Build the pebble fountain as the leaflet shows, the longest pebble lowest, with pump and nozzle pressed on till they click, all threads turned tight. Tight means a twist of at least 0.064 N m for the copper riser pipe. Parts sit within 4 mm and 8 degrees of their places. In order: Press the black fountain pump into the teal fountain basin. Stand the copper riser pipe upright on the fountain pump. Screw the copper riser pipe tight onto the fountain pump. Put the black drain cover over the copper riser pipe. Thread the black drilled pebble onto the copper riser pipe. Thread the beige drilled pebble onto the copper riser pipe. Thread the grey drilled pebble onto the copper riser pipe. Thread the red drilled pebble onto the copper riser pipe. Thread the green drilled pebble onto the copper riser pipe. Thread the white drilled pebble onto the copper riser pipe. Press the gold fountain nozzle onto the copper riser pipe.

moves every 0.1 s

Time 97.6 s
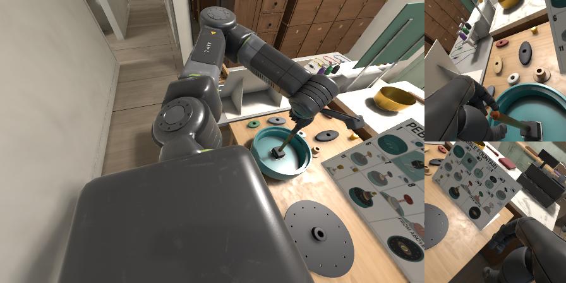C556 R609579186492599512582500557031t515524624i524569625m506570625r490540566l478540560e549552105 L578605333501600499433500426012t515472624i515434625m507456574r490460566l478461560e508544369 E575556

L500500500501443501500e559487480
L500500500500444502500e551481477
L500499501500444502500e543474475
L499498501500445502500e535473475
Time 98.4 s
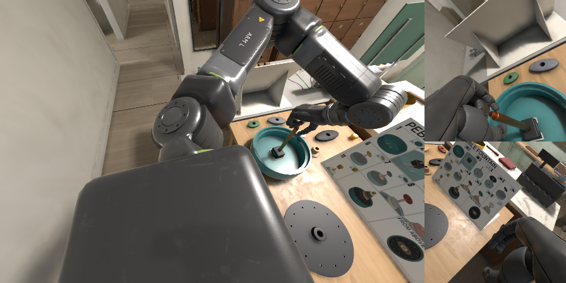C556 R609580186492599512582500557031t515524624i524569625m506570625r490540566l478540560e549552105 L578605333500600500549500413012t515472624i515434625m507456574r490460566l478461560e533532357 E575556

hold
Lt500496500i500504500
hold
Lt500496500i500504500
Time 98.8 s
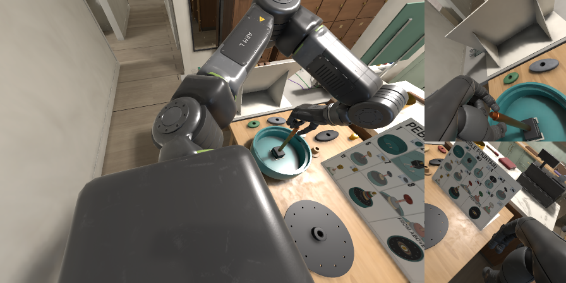C556 R609579186492599512582500557031t515524624i524569625m506570625r490540566l478540560e549552105 L578605333500600500549500413009t515470624i515436625m507456574r490460566l478461560e534532357 E575556

Lt500496500i500504500
Lt500496500i500504500
Lt500496500i500505500
Lt500498499i500503499
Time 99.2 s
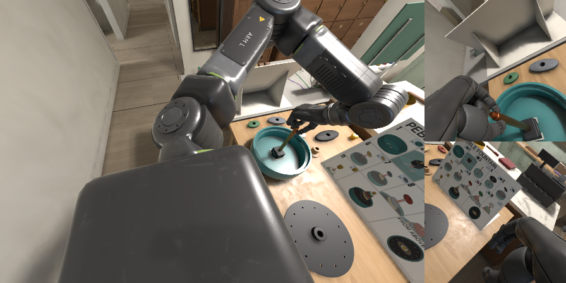C556 R609579186492599512582500557031t515524624i524569625m506570625r490540566l478540560e549552105 L578605333500600500549500413004t515467625i515439626m507456574r490460566l478461560e534532357 E575556

Lt501493497i501508497m500500498r500500498l500500498
Lt501488496i502512496m500500497r500500497l501500497
Li502512496
L499499500500503499500t501488496m500500497r500500497l501499497
L499500500500510499500m500500497r500500497
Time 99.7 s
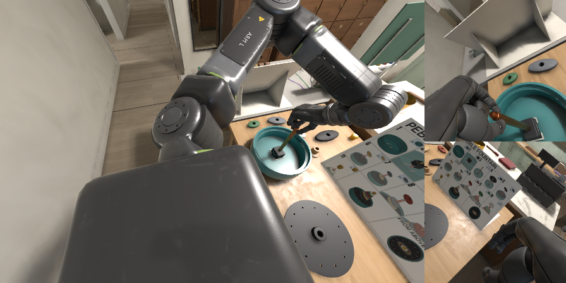C556 R609579186492599512582500557031t515524624i524569625m506570625r490540566l478540560e549552105 L578605333500600500546500411002t515465624i516441625m507456570r490460562l479460556e533532357 E575556

L499500501500522500500m500500497l500500498
L499500501500539500500m500500497r500500497l500500498
L499500501500552500500e469499516
L499500501500557500500m500500497r500499497l500499498
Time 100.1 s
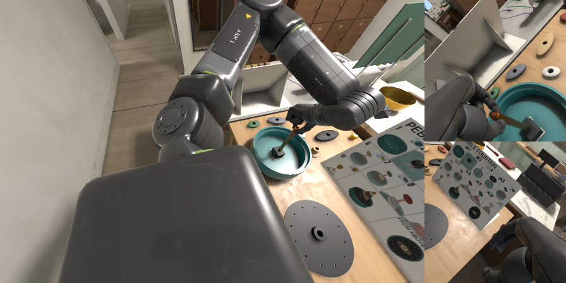C556 R609579187492599512582500557031t515524624i524569625m506570625r490540566l478540560e549552105 L578605333500600500490500401002t515466624i516441625m507456567r490460559l479460553e526531361 E575556

L499500500500559500500e449517524
L499500500500559499500m500500497r500499498l500499498
L499500501500558499500
L499500501500556500500
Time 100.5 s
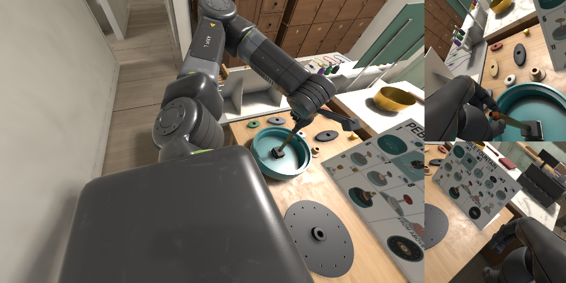C556 R609580186492599512582500557031t515524624i524569625m506570625r490540566l478540560e549552105 L578605333500600500420500440002t515465624i516441625m507456564r490459557l478459551e503539369 E575556

L499500501500552500500m500499499r499499499l500499499
L500500501499548500500
L500500501499545500500
L500500501499542500500i502512496r500498499
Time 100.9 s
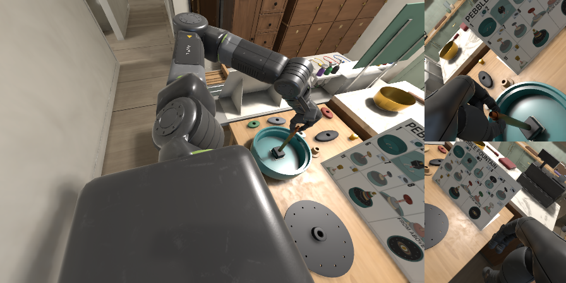C556 R609580186492599512582500557031t515524624i524569625m506570625r490540566l478540560e549552105 L578605333499600501400499495003t516465624i516441625m507455563r490458556l478458551e486548371 E575556

L500500501499541500500
L500500501498540500500
L500500501498540500500
L500500501499542500500
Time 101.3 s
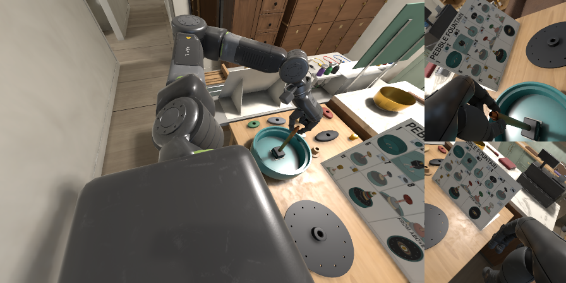C556 R609580186492599512582500557031t515524624i524569625m506570625r490540566l478540560e549552105 L578605333500600501414500550003t516465624i516441625m507455563r490457555l478458551e485549371 E575556

L501499501499543500500e524503502
L501500501499547501500
L500500500499553501500
L500499500499558501500
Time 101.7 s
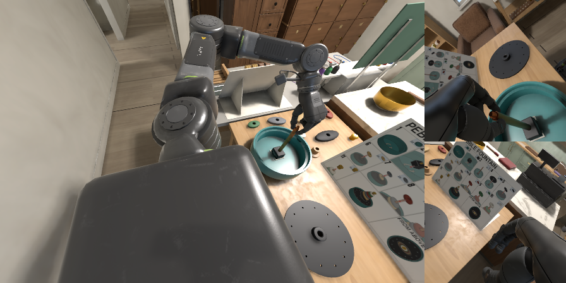C556 R609579186492599512582500557031t515524624i524569625m506570625r490540566l478540560e549552105 L578605333501600501473500596003t516465624i516440625m507455563r490457555l478458550e497549371 E575556

L501499500499560501500
L501499500500559501500e554496488
L500499500500559501500e553492484
L500499500500560501500
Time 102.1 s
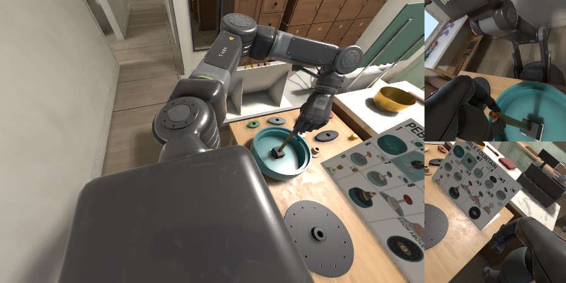C556 R609580186492599512582500557031t515524624i524569625m506570625r490540566l478540560e549552105 L578605333501600500544500590003t516465624i516440625m507455563r490457555l478458550e518547367 E575556

L500499500500559501500e543493481
L500499499501559500500
L500499500501559500500e528486483
L499499500501560500500e524484484
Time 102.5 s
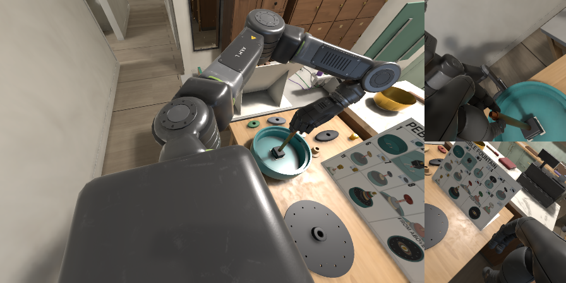C556 R609579186492599512582500557031t515524624i524569625m506570625r490540566l478540560e549552105 L578605333501600499598499517003t516465624i516440625m507455563r490457555l478458550e532544360 E575556

L500499500501558500500t499489497e516477486
L500499500501544501500
L499499500501523501500e505489494
L499499500500506500500
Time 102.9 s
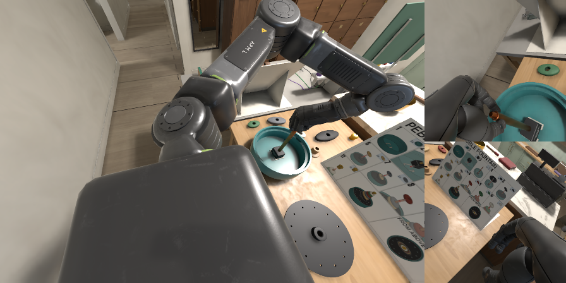C556 R609579186492599512582500557031t515524624i524569625m506570625r490540566l478540560e549552105 L578605333500600500594500467003t515465624i516441625m507455563r490457555l478458550e537538357 E575556

Lt499493498i501509497
Lt499496499i501506498m500500501r500501501l501500501
Lt499497499i501504499
L499500500t500499500i500501500m500501500r500499500l500500501
L499501500t500500499i500499500m500500499r500499499l500500499
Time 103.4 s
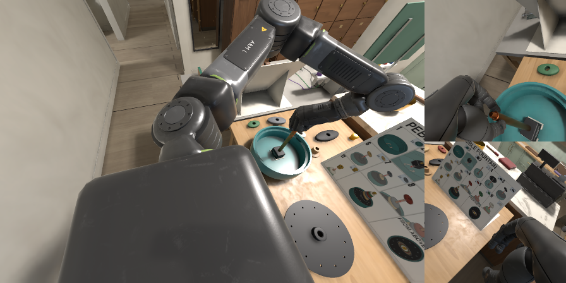C556 R609579186492599512582500557031t515524624i524569625m506570625r490540566l478540560e549552105 L578605333500600500595500468004t515466624i516439626m507455563r490457556l478458551e536537356 E575556

Lt500501500
L499501500500495500500t500502500i500498500
L499500501500476500500t500502500i500498500
L500500501500456500500t500503500i499496500e494504505
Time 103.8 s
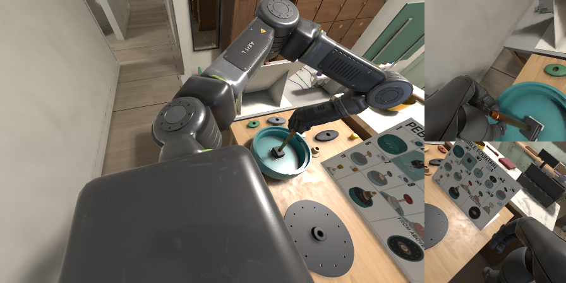C556 R609579187492599512582500557031t515524624i524569625m506570625r490540566l478540560e549552105 L578605333500600500599500489007t515468624i516437626m507455563r490457555l478458550e536538357 E575556

L500499501500445500500t500503500m500501503r500502502l500502502
L499499501500444500500m500501504r500501504l501502505
L498499501500443500500t500502500m499501508r500502507l500501504e473505516
L498500501500443499500l501501506
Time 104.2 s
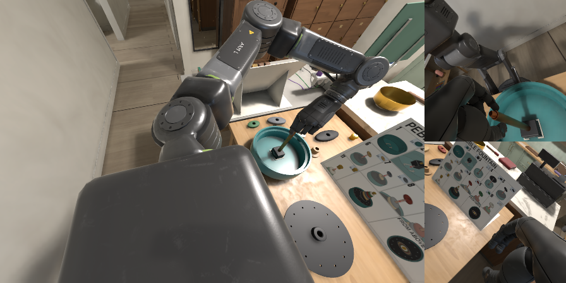C556 R609580186492599512582500557031t515524624i524569625m506570625r490540566l478540560e549552105 L578606333500600501577500563011t515471624i515434626m507456569r490459561l478460555e529541361 E575556

L499499501499443499500
L499499500499442499500m500500502r500500502l501501504e456505518
L499499500499443499500m500500502r500500502l500500502
L499499500500443499500m500500502r500500502
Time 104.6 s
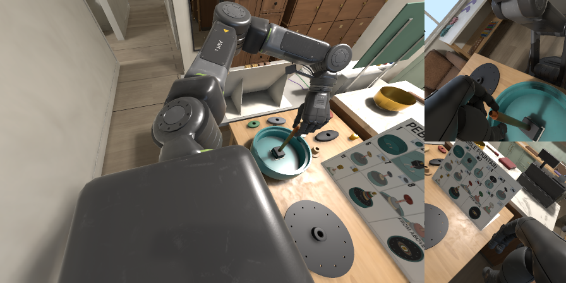C556 R609579186492599512582500557031t515524624i524569625m506570625r490540566l478540560e549552105 L578606333500600500508500600012t515472624i515434626m506457572r490459564l479461559e513542368 E575556

L499499500500443499500m500500502r500500502e446507511
L499499500500444499500m500500502
L499499499500448499500r500501501
L499500499500452499500
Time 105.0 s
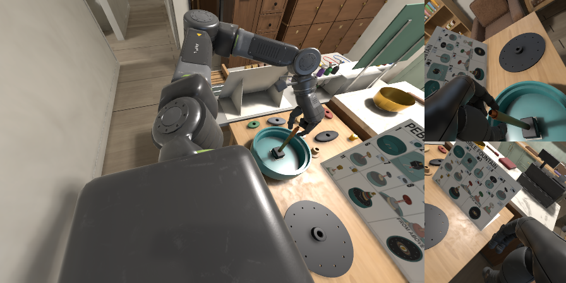C556 R609580186492599512582500557031t515524624i524569625m506570625r490540566l478540560e549552105 L578606333499600501437499577011t515472624i515434626m506457574r490460566l479461559e493546371 E575556

L500498499500455499500
L500499499500458499500
L500499499500460500500
L500500499500459500500
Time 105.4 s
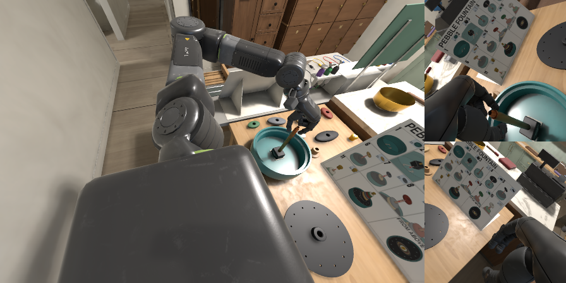C556 R609580186492599512582500557031t515524624i524569625m506570625r490540566l478540560e549552105 L578606333499600500404499529011t515472624i515434626m506457574r490460566l479461559e484550371 E575556

L501499500500459500500
L501499500500459499500e512500501
L502499500500455499500
L501500500500452500500
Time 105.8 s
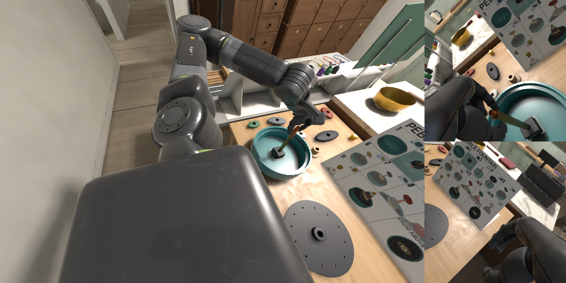C556 R609580186492599512582500557031t515524624i524569625m506570625r490540566l478540560e549552105 L578606333500600500405500468011t515472624i515434626m506457574r490460566l479461559e488549371 E575556

L502499500500449500500
L501500500500445500500e559483493
L501499500500443500500
L501499501501442501500
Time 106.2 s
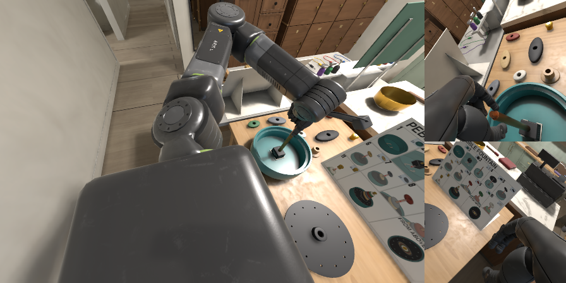C556 R609579186492599512582500557031t515524624i524569625m506570625r490540566l478540560e549552105 L578605333502600499453500412011t515472624i515434626m506457574r490460566l479461559e509543369 E575556

L501499500501443502500e558489480
L500500500500443502500e551483476
L499500500500443502500e541474475
L499500500500443501500e533473475
